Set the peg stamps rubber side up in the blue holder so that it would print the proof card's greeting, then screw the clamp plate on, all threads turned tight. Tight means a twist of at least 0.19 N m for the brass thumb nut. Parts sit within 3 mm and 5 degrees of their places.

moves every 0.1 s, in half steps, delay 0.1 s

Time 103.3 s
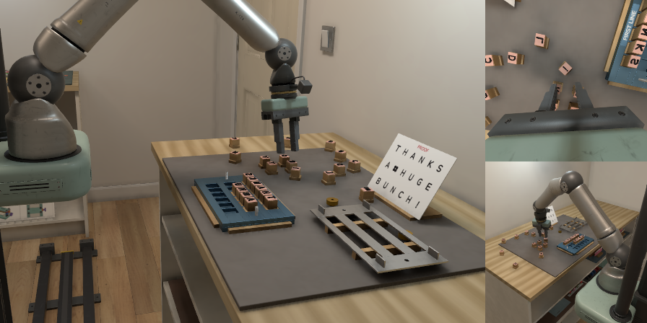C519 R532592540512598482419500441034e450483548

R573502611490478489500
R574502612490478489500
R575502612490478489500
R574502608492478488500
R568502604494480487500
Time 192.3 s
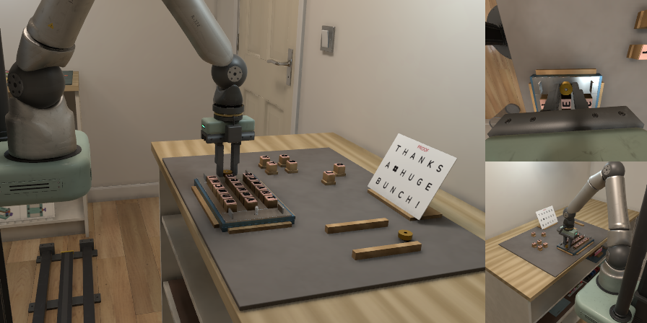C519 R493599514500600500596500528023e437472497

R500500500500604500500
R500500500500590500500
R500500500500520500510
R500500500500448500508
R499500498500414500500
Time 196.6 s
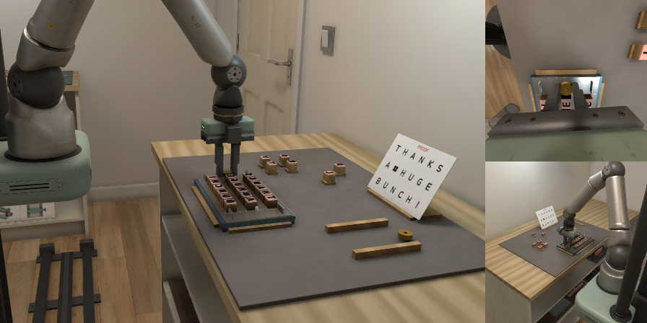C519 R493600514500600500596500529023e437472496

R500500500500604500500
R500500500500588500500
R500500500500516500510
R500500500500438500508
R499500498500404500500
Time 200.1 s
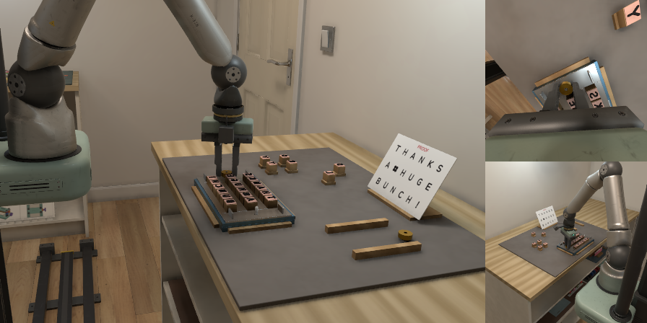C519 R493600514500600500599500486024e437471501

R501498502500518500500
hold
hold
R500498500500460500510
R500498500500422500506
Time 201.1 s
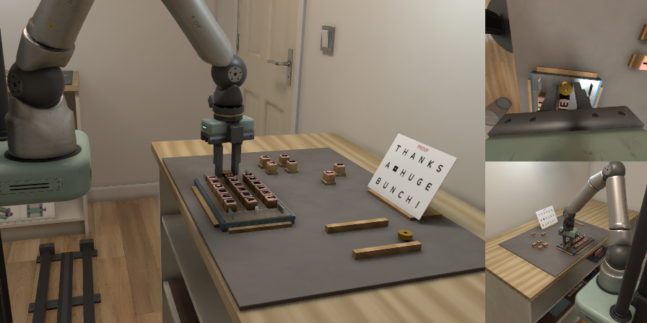C519 R493599514500600500582500557030e437472496

R500500500500422500495
R500500500500492500500
R500500500500566500471
R500500500500598500500
R500500500500602500500
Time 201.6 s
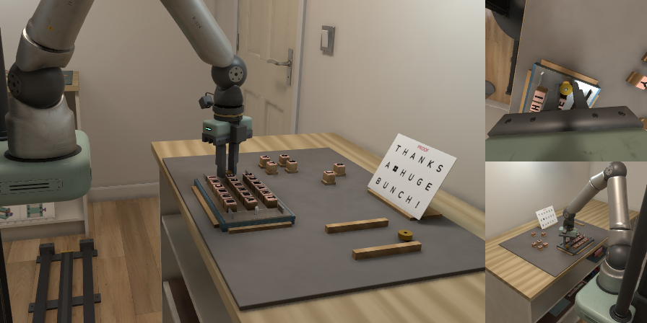C519 R493599514500600500578500563023e437473493

R500500500500604500500
R500500500500604500493
R500500500500604500500
R500500500500588500500
R500500500500516500510
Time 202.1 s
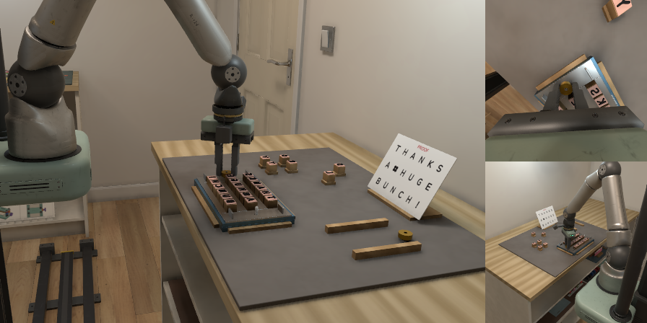C519 R493600514500600500596500471023e437470503

R500500500500438500508
R500500500500404500500e497508461
R500500500500396500500
R500500500500396500500
R500500500500396500500
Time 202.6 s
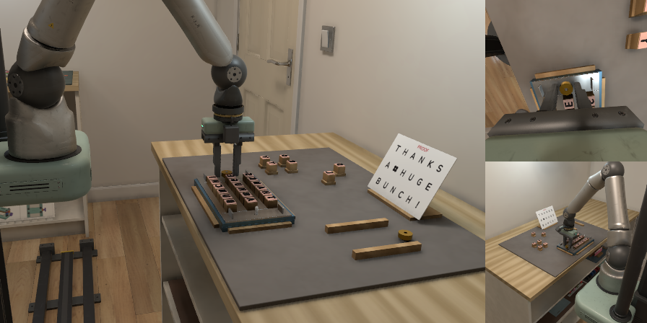C519 R493599514500600500594500534031e437472498

R500500500500396500500
R500500500500412500495
R500500500500484500500
R500500500500562500474
R500500500500598500500
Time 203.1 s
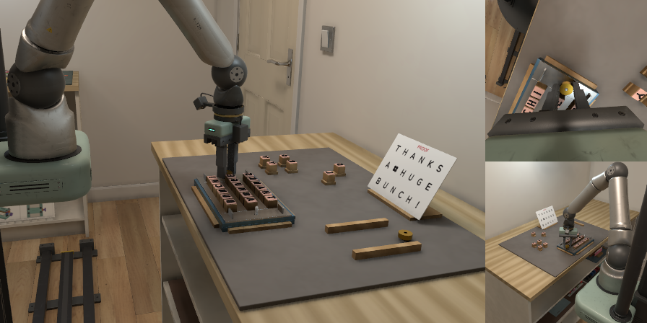C519 R493600514500600500564500577025e437474491

R500500500500604500500
R500500500500604500500
R500500500500604500490
R500498500500604500490
R500498500498588501490
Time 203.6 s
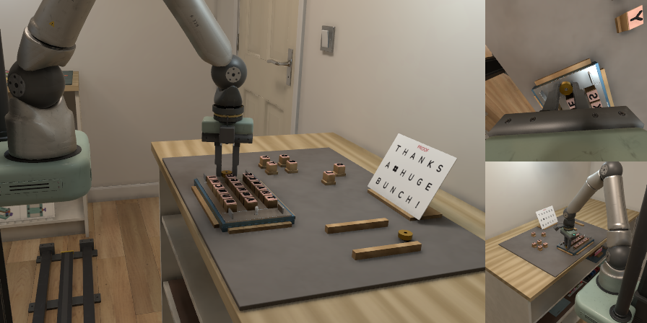C519 R493600514500600500599500489024e437471500

R500498500498516501500
R500498500500438500510
R500498500502402499507
R500500500500396500500
R500502500500396500500
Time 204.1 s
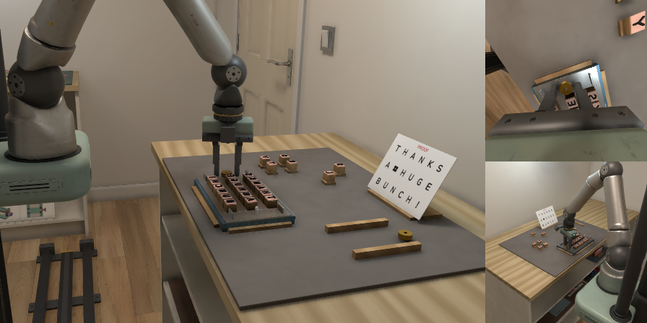C519 R493599514500600500599500515034e437471500

R500500500500396500500
R500500500500398500500e500514456
R500500500500412500495
R500500500502484499500
R500500500500562500474
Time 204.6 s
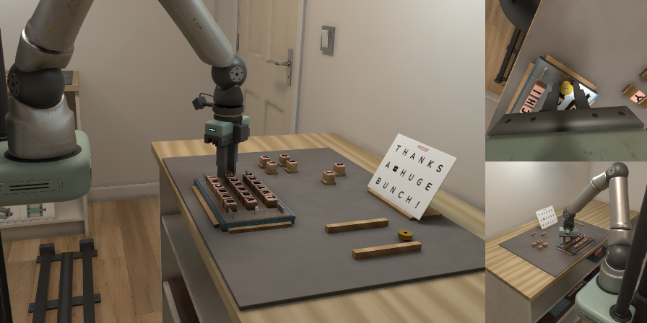C519 R493599514500600500554500584026e437474490

R500500500500598500500
R500500500500604500500
R500500500500604500500
R500500500500604500493
R500500500500604500500
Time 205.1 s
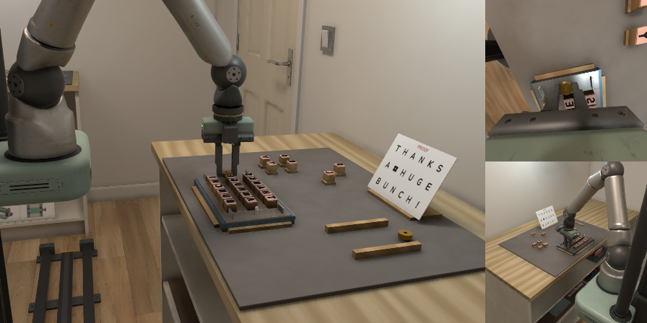C519 R493599514500600500600500509023e437471498

R500500500500590500500
R500500500500520500510
R500500500500446500508
R500500500498414501500
R500500500498408501500
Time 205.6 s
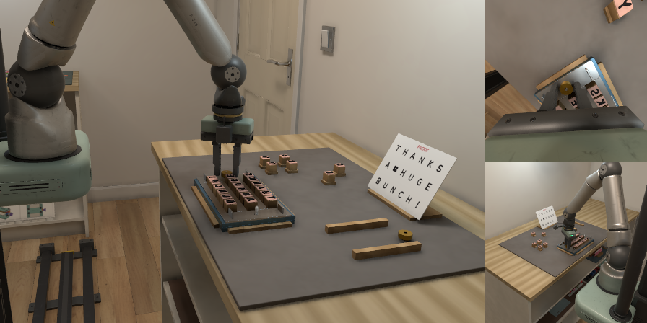C519 R493599514500600500600500490031e437470502

R500500500500408500500
R501500497502408499500
R500500500500408500500
R500500500500414500500
R500500500500448500500
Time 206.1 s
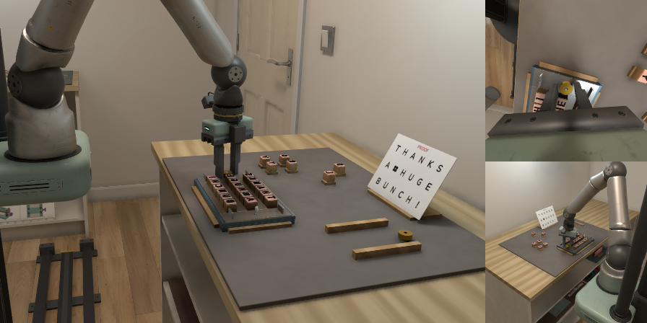C519 R493599514500600500572500570031e437473494

R500500500500482500500
hold
hold
R500500500500540500469
R500500500500578500500
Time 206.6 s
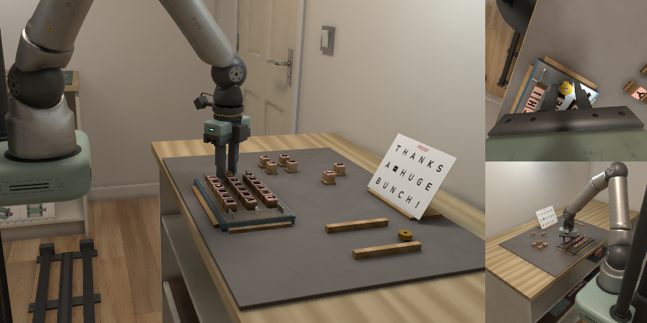C519 R493599514500600500563500578029e437473491

R500500500500592500500
R500500500500592500500
R500500500500592500500
R500500500500592500500
R500500500500592500500
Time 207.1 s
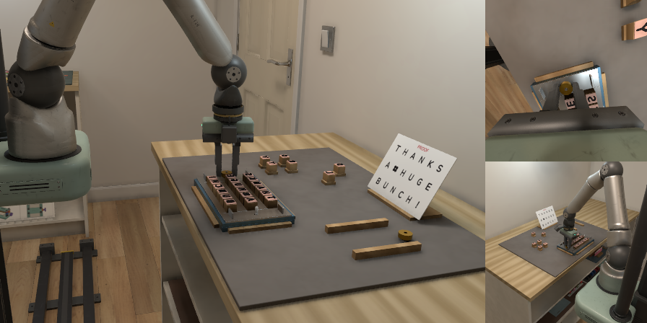C519 R493599514500600500599500512024e437471500

R500500500500578500509
R500500500500510500500
R500500500500436500510
R500500500500402500506
R500500500500396500500e499510458
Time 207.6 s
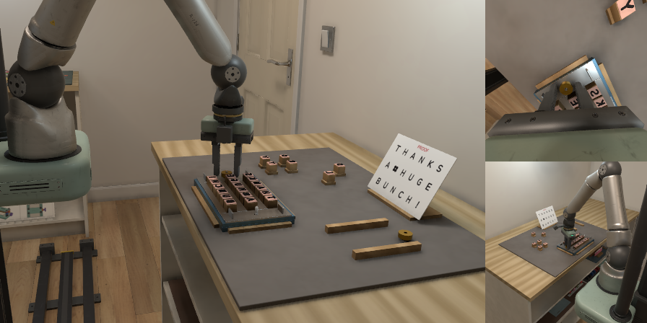C519 R493599514500600500600500494035e437470502

R500500500500396500500
R502500499500396500500
R500500500500396500500
R500500500500412500495
R500500500500484500500
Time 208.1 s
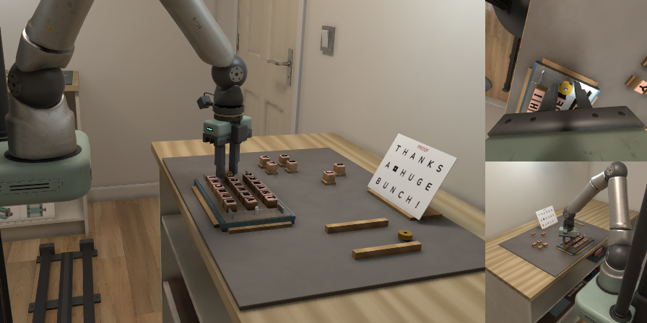C519 R493599514500600500567500574031e437473492

R501500502500562500474
R501500502500598500500
R500500500500604500500
R500500500500604500500
R500500500500604500493
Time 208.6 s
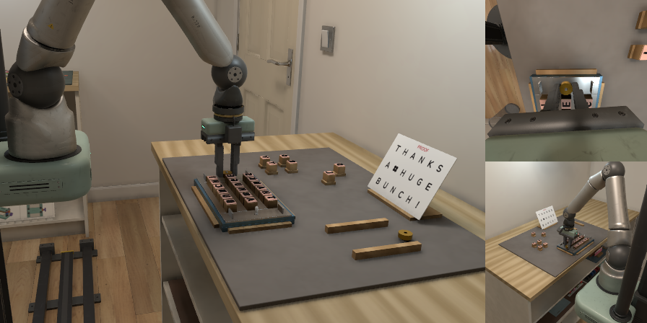C519 R493600514500600500596500529023e437472496

R500500500500604500500
R501498502500590500500
R501498502500516500510
R500498500500438500508
R499500498500404500500
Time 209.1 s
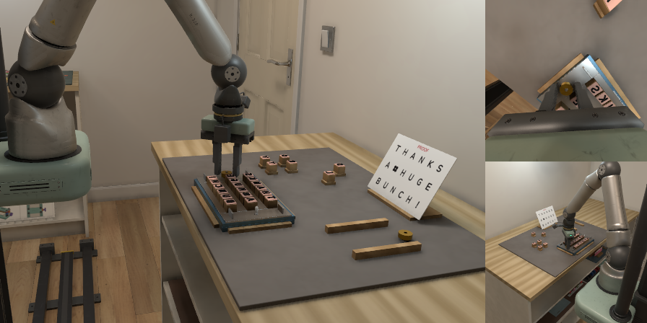C519 R493599514500600500595500469033e437470504

R500502500500396500500
R500500500500396500500
R502500499499396498500
R500500500500396500500e498514456
R500500500500412500495
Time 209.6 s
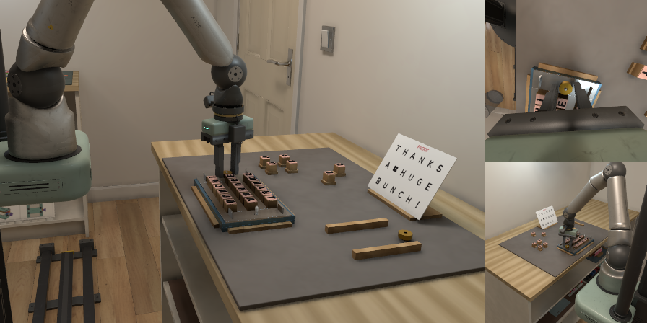C519 R493599514500600500580500560031e437472495

R499500498500486500500
R500500500500562500473
R501500502500596500500
R500500500500604500500
R500500500500604500500
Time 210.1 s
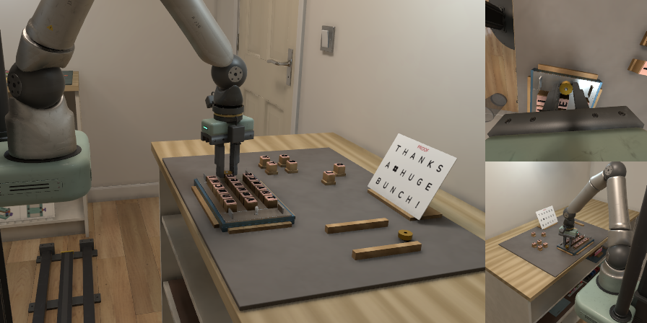C519 R493599514500600500588500547024e437473494

R500500500500604500490
R501500502500604500490
R501500502500588500490
R501500502500516500500
R501500502500438500510
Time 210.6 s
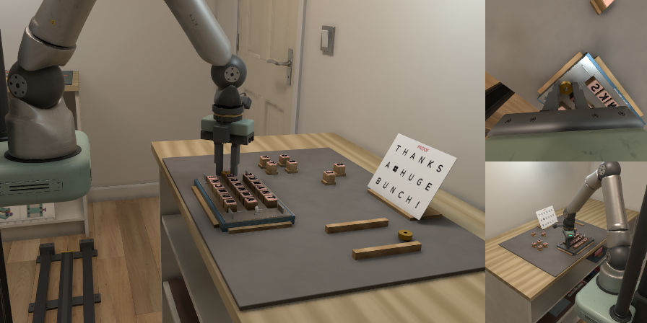C519 R493599514500600500593500464024e437470504

R500500500500402500507
R499500498500396500500
R500500500500396500500
R500500500500396500500
R500500500500398500500
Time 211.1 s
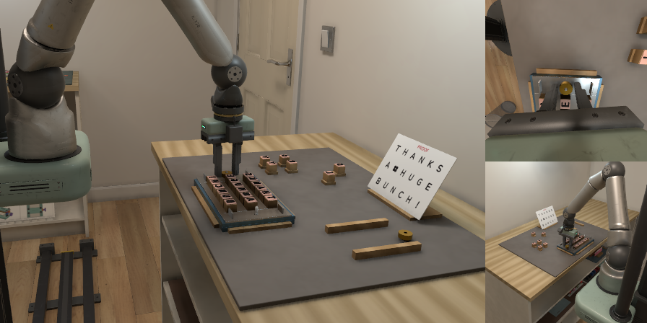C519 R493599514500600500586500552031e437472496

R500500500500410500495
R500500500500478500500
R500500500500552500474
R501500502500588500500
R500500500500594500500
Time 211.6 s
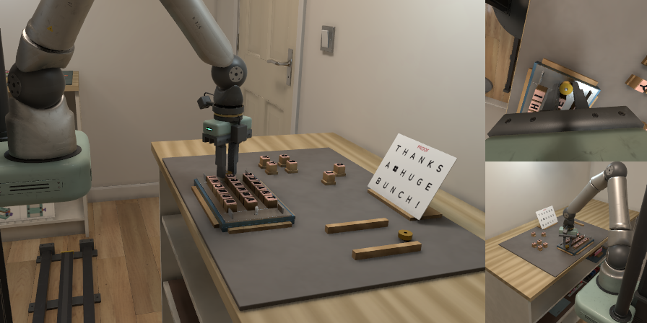C519 R493599514500600500568500573024e437473493

R500500500500592500500
R500500500500592500500
R500500500500592500500
R500500500500586500500
R500500500500552500500
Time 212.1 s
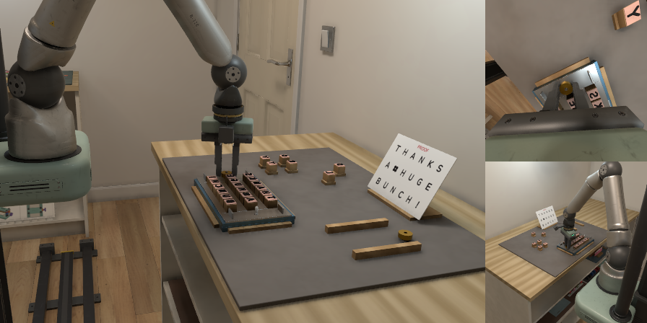C519 R493600514500600500600500494024e437471501

R500500500500518500500
hold
hold
R500500500500460500510e500502481
R500500500500422500507
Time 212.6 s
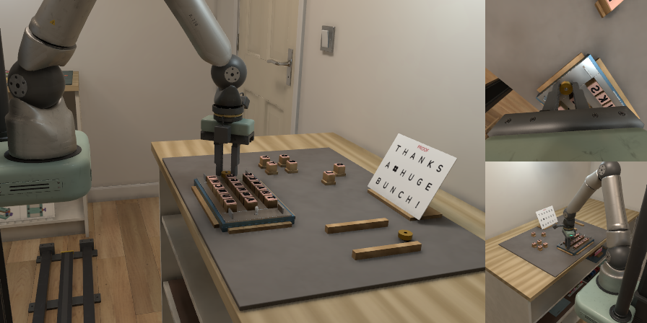C519 R493600514500600500597500474026e437470504

R502500499500410500500
R501500502500408500500
R500500500500408500500
R499500498500408500500
R500500500500408500500
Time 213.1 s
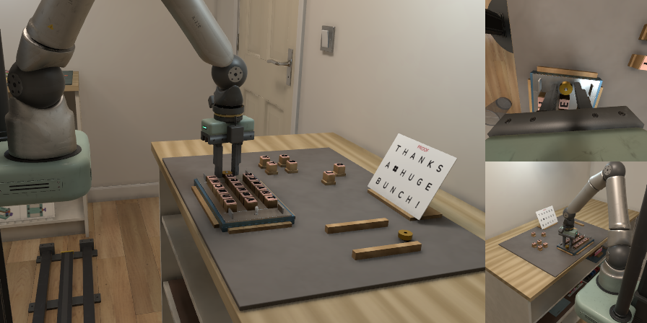C519 R493600514500600500582500557031e437472495

R500500500500422500495
R500500500500492500500
R500500500500564500474
R501500502499598498500
R500500500499604498500
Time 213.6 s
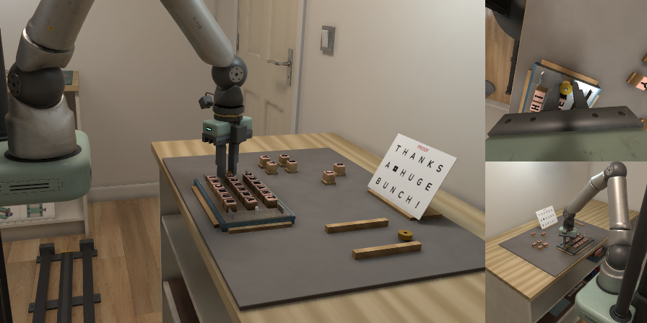C519 R493600514500600500577500563023e437473493

R500500500500604500500
R501500502500604500493
R501500502500604500500
R501498502500588500500
R501498502500516500510
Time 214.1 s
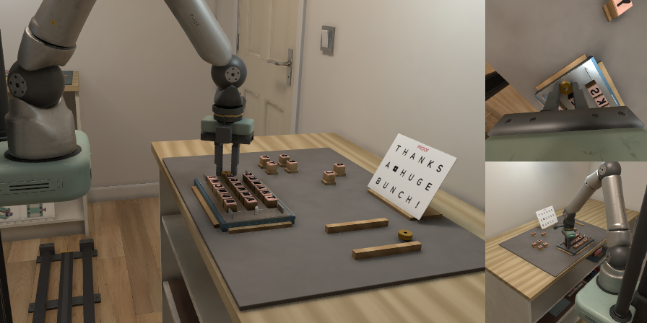C519 R493600514500600500596500471023e437470503

R501498502500438500508
R499500498500402500500
R499502498500396500500e500510456
R500502500500396500500
R502500499500398500500
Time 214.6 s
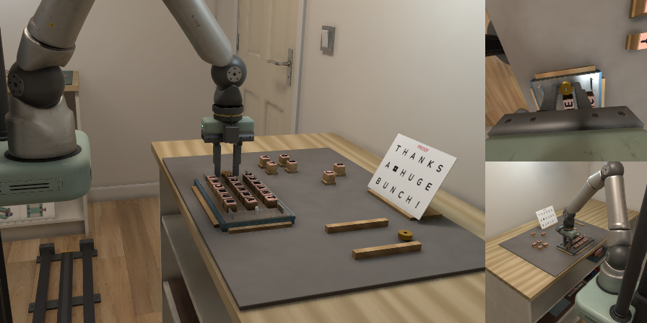C519 R493599514500600500594500534031e437471498

R500500500500398500500
R500500500500412500495
R500500500500484500500
R500500500500562500472
R500500500500596500500
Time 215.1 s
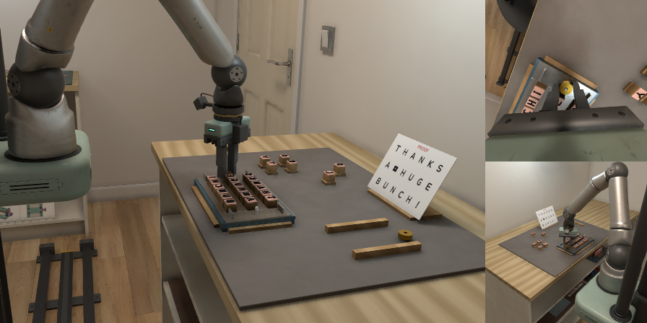C519 R493600514500600500564500577025e437474491

R501500502502604499500
R501500502500604500500
R501500502500602500490
R501500502500604500490
R501498502500590500490
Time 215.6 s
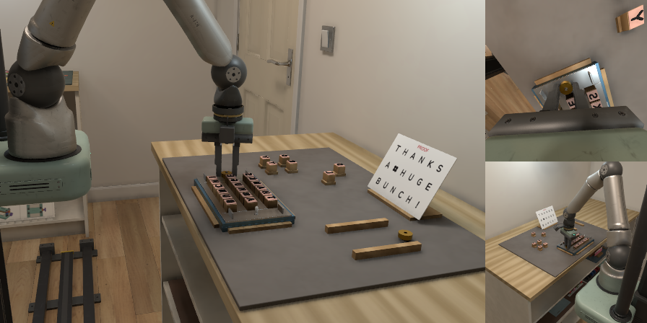C519 R493600514500600500599500490024e437471500

R501498502500516500500
R501498502500438500510
R500498500500402500507
R500500500500396500500
R500502500502396499500
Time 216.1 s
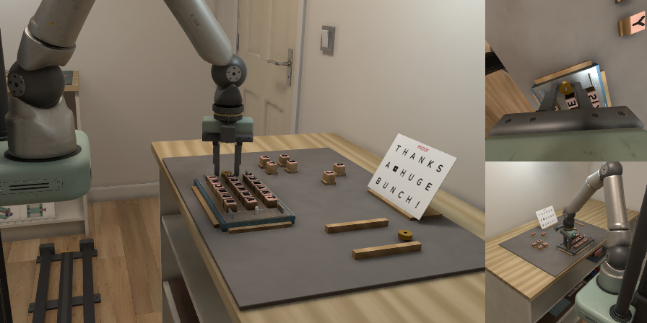C519 R493599514500600499599500514031e437471500

R500500500502396499500
R499500498500396500500
R500500500500410500495
R500500500500480500500
R500500500500554500474
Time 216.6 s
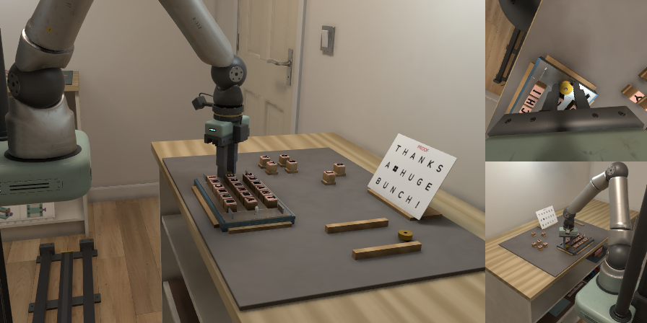C519 R493599514500600500555500584026e437474490

R501500502500586500500
R500500500500592500500
R500500500500592500500
R500500500500592500500
R500500500500592500500
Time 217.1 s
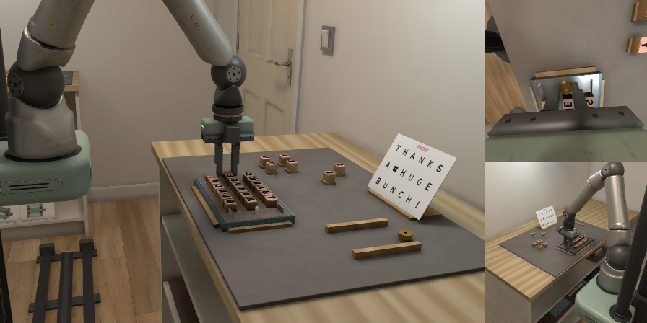C519 R493599514500600500596500529023e437471498

R500500500500586500500
R500500500500556500500
hold
hold
hold
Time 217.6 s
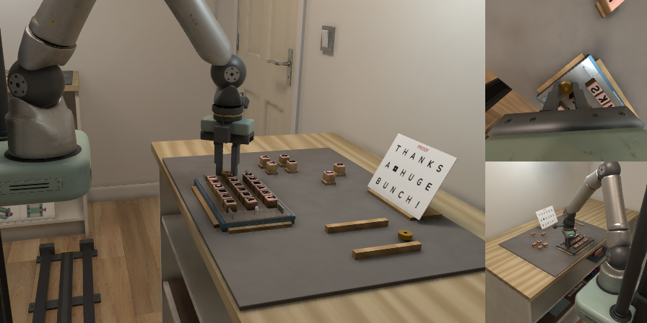C519 R493599514500600500596500471024e437470504

R500500500500500500510
R500500500500500500507
hold
hold
R500500500500476500500e499504485
R500500500500434500500
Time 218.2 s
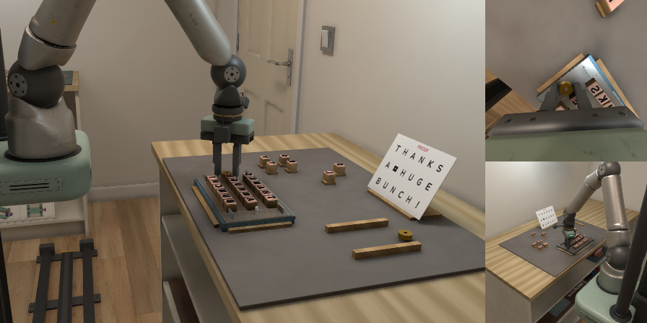C519 R493599514500600500596500471031e437470504

R502500499500404500500
R500500500500392500500
R500500500500392500500
R500500500500392500500
R500500500500418500500
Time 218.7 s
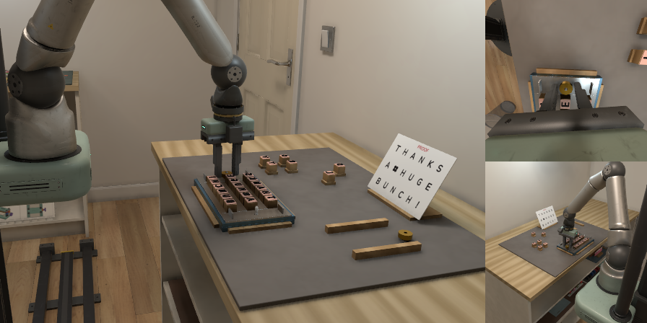C519 R493599514500600500585500552031e437472495

R500500500500462500500
R500500500
R500500500500500500500
R500500500500500500468
hold
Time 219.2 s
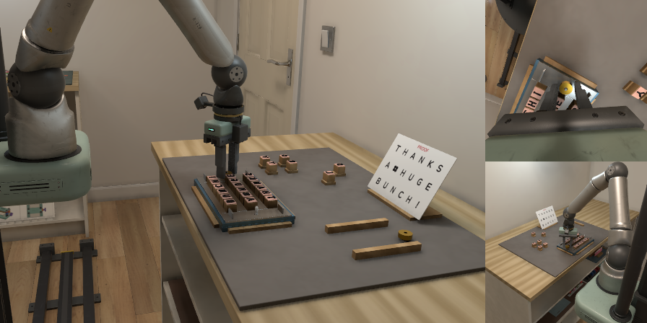C519 R493599514500600500560500580031e437474491

hold
hold
R500500500500524500500
R500500500500568500500
R500500500500600500500
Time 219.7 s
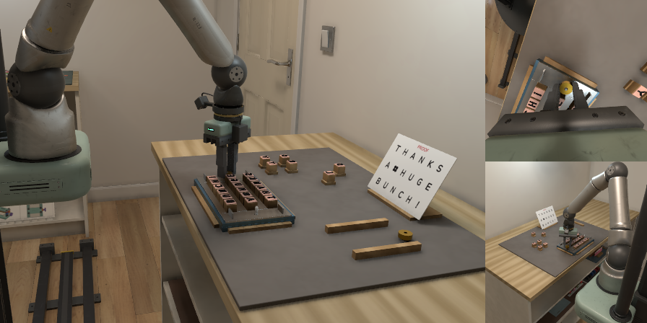C519 R493599514500600500565500576024e437473492

R500500500500608500500
R500500500500608500500
R500500500500608500500
R500498500500584500500
R500498500500540500500
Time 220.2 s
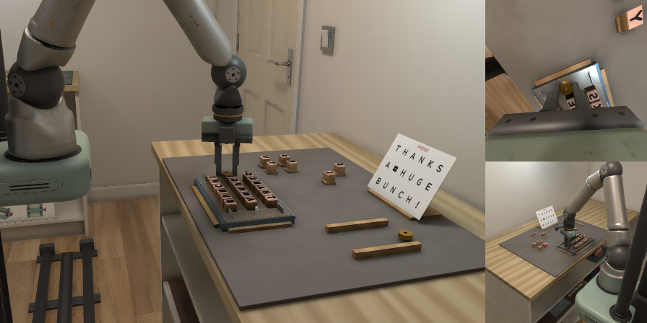C519 R493600514500600500599500489025e437471502

R500500500500510500500
hold
hold
R500500500500500500510
R500500500500500500507
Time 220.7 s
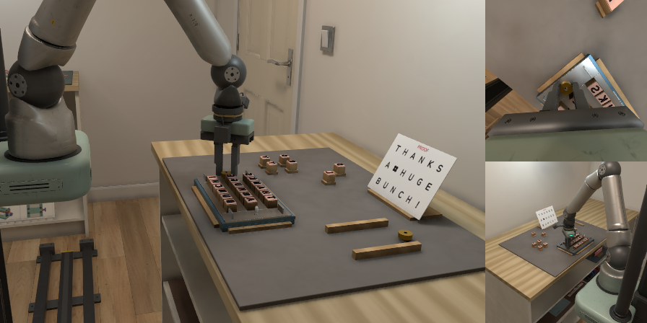C519 R493599514500600500596500471024e437470503

hold
hold
R500500500500482500500
R500500500500448500500
R500500500498426501500
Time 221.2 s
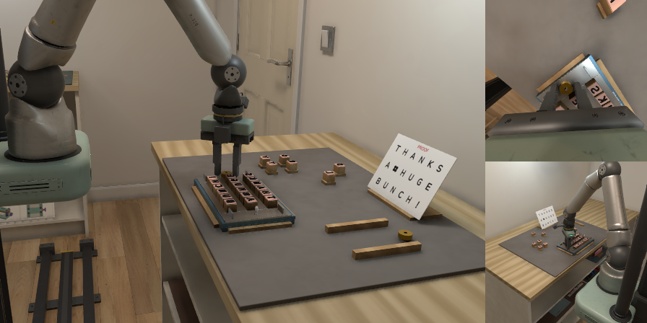C519 R493599514500600500597500476031e437470503

R500500500500420500500
R500500500500440500500
R501500497500472500500
R501500502
R500500500
